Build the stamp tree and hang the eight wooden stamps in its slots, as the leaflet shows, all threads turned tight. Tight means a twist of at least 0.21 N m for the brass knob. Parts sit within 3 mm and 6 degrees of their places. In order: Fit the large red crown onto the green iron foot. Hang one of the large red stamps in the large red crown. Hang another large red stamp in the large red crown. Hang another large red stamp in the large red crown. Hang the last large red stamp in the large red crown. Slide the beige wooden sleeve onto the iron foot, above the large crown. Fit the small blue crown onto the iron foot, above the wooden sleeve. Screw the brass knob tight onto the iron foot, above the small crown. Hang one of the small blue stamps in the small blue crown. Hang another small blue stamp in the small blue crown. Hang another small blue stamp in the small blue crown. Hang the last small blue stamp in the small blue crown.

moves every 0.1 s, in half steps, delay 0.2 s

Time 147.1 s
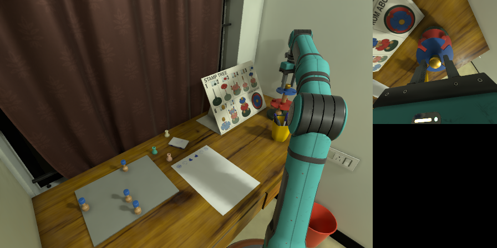C534 R628611488500600499596500529042

R502496498502350500500
R500498498502350500500
R500498496500350500500
R500498496500352500500
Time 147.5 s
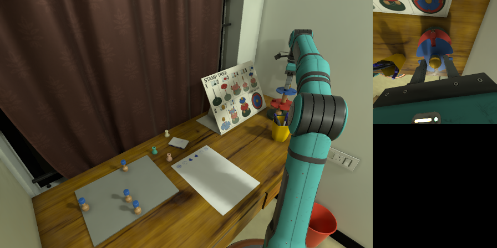C534 R628611488500600500546500589042

R500496496500352500500
R500496496502350500500
R500496498502350500500
R502498498502350500500
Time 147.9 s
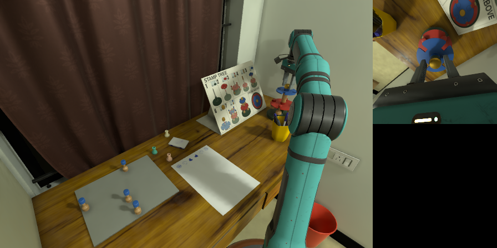C534 R628611488500600499467500594042

R502498498500350500500
R502498496500350500500
R500496496500350500500
R500496496500352500500
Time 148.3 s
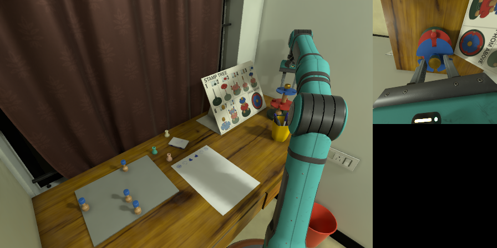C534 R628611488500600500408500540042

R500496498500352500500
R500498498500350500500
R502498498500350500500
R502496496500350502500
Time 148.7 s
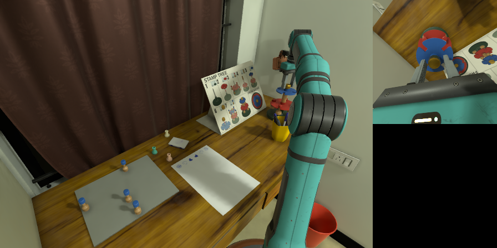C534 R628611488500600500408500461042

R502496496500350502500
R500496498500350500500
R500498498500350500500
R500498498500350500500
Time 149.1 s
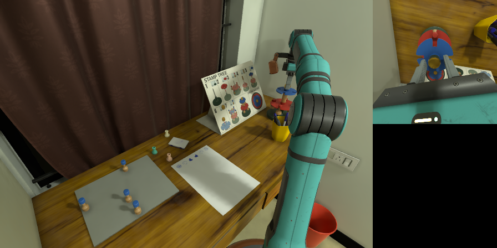C534 R628611488500600500475500403042

R500498496500352500500
R502496496500352500500
R500496496500372500500
R500496498500414500500
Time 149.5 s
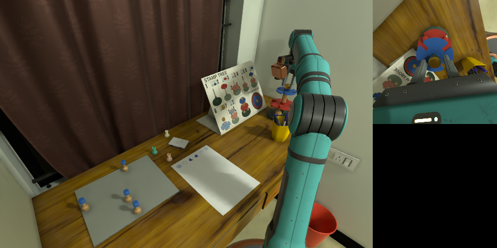C534 R628611488500600500544500410042

R500498498500454500500
hold
hold
hold
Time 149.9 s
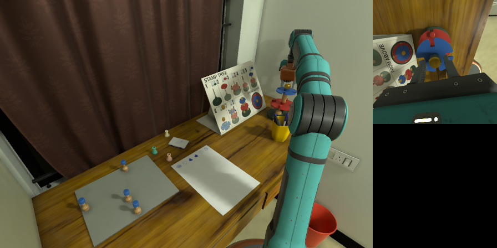C534 R628611488500600500580500440042

R502496496500500500460
R502496496500500500460
R502496498500500500468
R500496498
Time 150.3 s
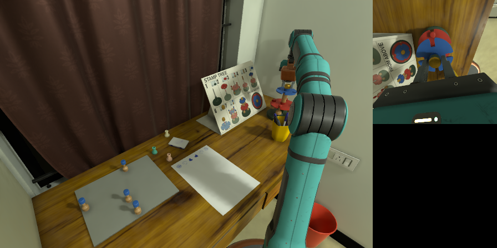C534 R628611488500600500581500441029

R500496498500522500500
R500496498500564500500
R500496498500606500500
R500496498500632500500
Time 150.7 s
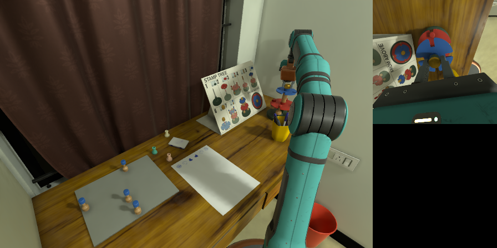C534 R628611488500600500574500433029

R500496498500644500500
R500496496500648500500
R502496496500648500500
R502496496500650500500
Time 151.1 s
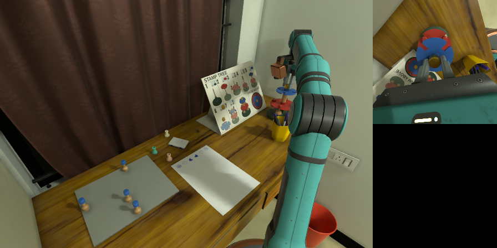C534 R628611488500600500520500402029

R502496496500650500500
R502496496500650500500
R499496494500650500500
R499498494500650500500
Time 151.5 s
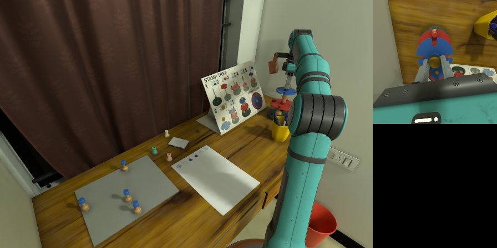C534 R628611488500600500442500418029

R499498494500650500500
R499498494500650500500
R499498494500650500500
R499498494500650500500
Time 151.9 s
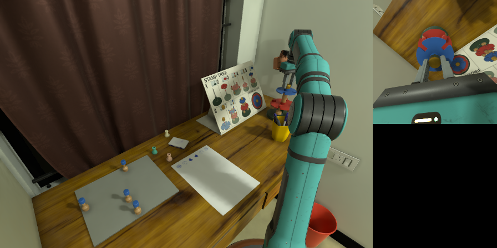C534 R629611488500600500401500486029

R499498494500648500500
R497498494500648502500
R497498494500650502500
R497498494500650502500
